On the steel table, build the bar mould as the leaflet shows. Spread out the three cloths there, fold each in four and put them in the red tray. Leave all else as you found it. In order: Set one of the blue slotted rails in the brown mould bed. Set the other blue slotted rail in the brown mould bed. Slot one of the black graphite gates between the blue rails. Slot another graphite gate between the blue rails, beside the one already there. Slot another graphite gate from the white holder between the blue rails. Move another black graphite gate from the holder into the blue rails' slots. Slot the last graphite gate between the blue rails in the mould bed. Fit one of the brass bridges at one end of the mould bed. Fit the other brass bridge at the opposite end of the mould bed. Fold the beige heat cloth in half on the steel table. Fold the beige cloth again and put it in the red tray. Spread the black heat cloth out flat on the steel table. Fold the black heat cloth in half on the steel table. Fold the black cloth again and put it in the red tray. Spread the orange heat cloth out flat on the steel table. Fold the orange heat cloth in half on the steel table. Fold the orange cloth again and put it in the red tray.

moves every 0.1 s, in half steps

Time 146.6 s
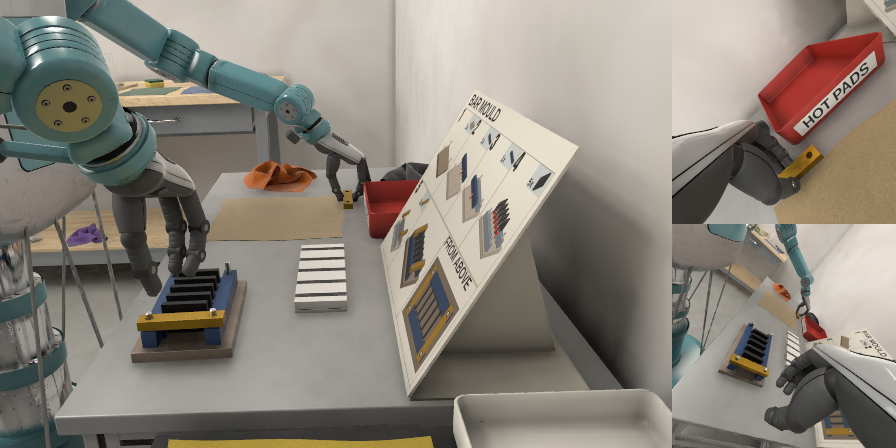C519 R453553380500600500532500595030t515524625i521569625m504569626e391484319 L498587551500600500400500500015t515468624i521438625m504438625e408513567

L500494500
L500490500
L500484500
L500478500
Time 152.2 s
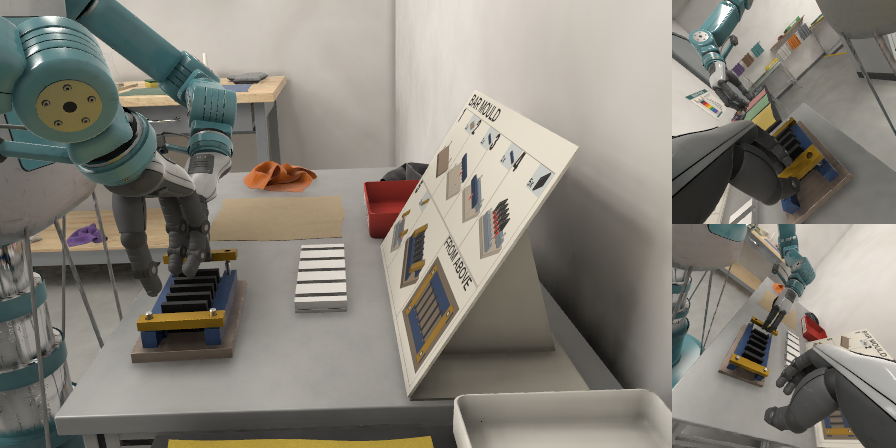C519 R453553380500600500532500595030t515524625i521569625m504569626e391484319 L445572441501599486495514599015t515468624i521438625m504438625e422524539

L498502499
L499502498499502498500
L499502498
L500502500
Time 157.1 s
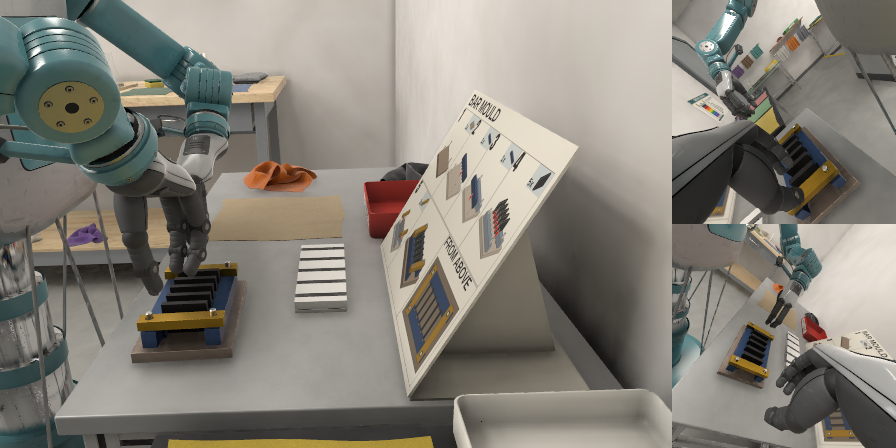C519 R453553382500600500532500595030t515524625i521569625m504569626e391484322 L445566442502599487496513599027t514480624i521438625m504438625e424522542

B502537500
B503545501
B503552501
B503558500
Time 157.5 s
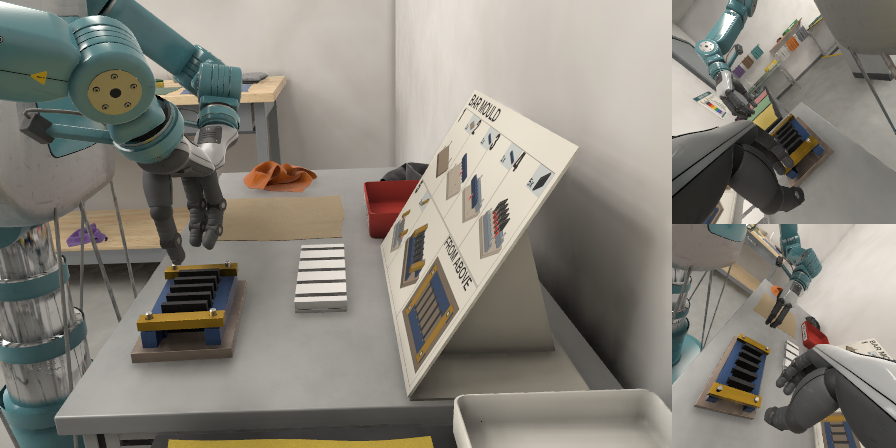C519 R454553401500600500532500595030t515524625i521569625m504569626e392484341 L445566462502599486496514599027t514480624i521438625m504438625e425522561

B504563500
B504565501
B504566501
R499500498 B504565500
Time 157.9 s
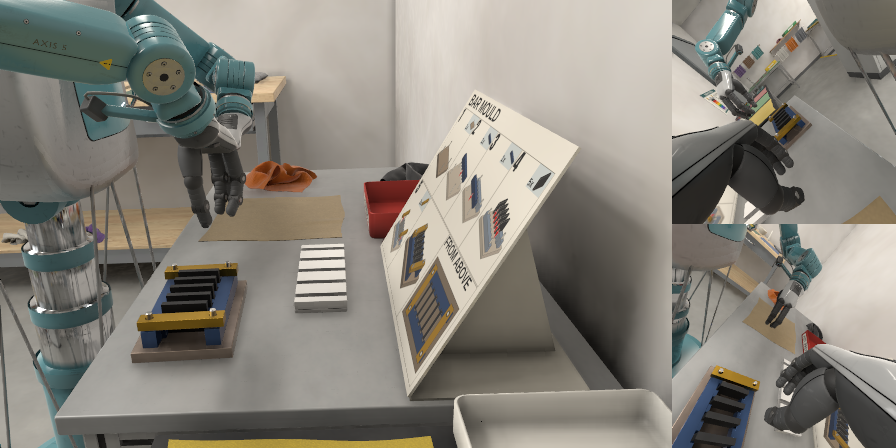C519 R455553430500600500532500595030t515524625i521569625m504569626e393484369 L447566491502599486496514599027t514480624i521438625m504438625e426522590

B504562500
B503557500
B503551501
R499500498 B503543501
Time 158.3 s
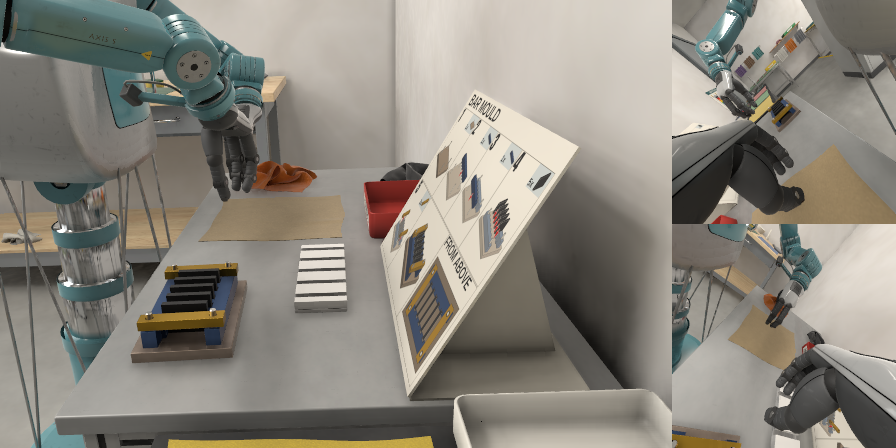C519 R456553456500600500532500595030t515524625i521569625m504569626e394484395 L448566517502599486496514599027t514480624i521438625m504438625e427522615

B502535500
B501525500
B501515500
hold
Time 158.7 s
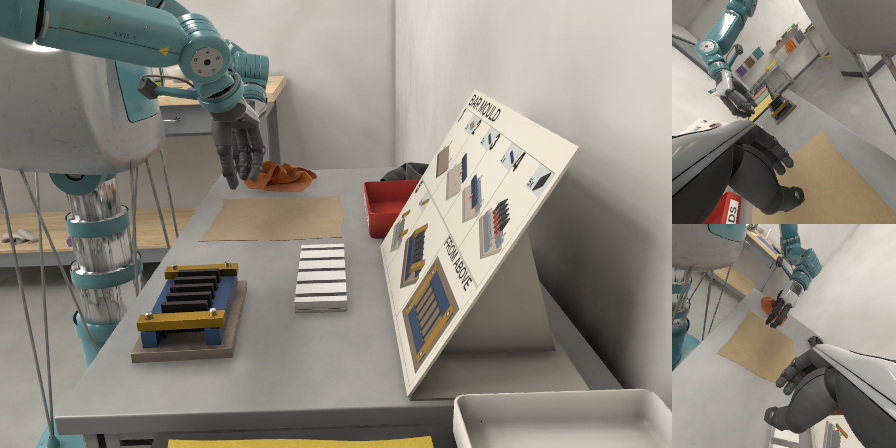C519 R456553469500600500531500595030t515524625i521569625m504569626e395484407 L448565529502599486495514599027t514480624i521438625m504438625e427522627

hold
hold
L500498500
hold
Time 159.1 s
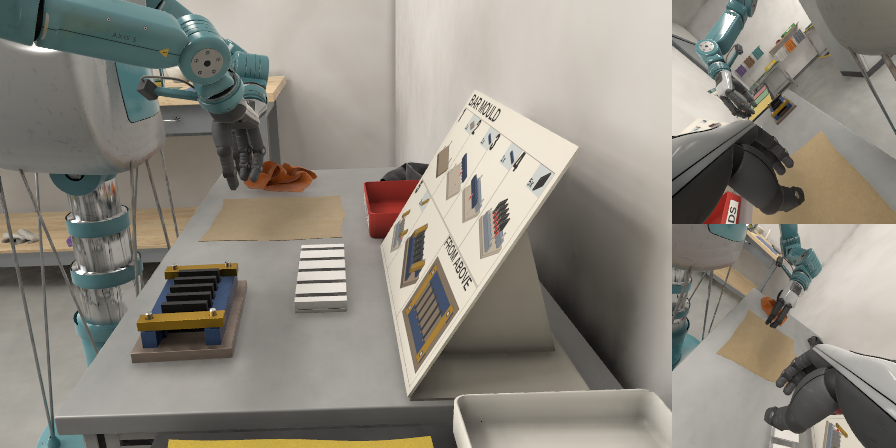C519 R456553468500600500531500595030t515524625i521569625m504569626e395484407 L448565528502599486496514599027t514480624i521438625m504438625e427522627

hold
hold
R506504507500498500500t500499500i500501500m500501500 L507502504t501497500i500491500m501492500
R512510515500496500500 L517504510502500499500
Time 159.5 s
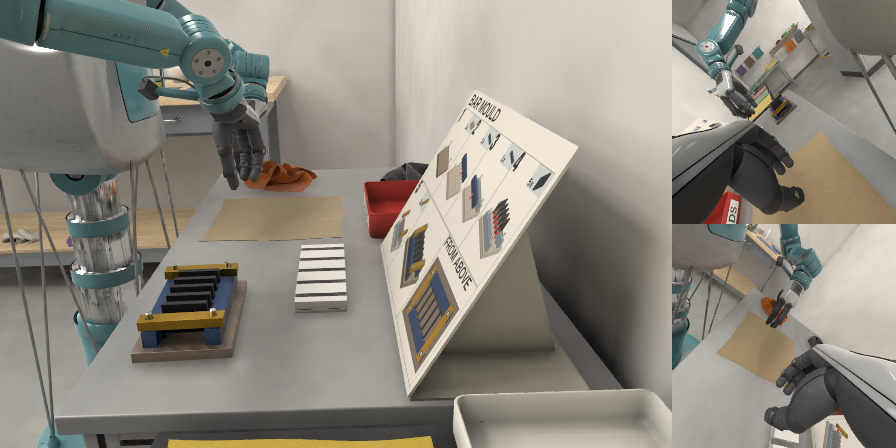C519 R457553468500600500531500595030t515524625i521569625m504569626e395484407 L448565528502599486496514599028t514480624i521437625m504436625e427522627

R526518528500494500500 L532508518504500501500
R538526540500490500500 L544512525504500501500
R545532550500488500500 L556516533504500501500
R548534555500486500500 L564518537506500500500
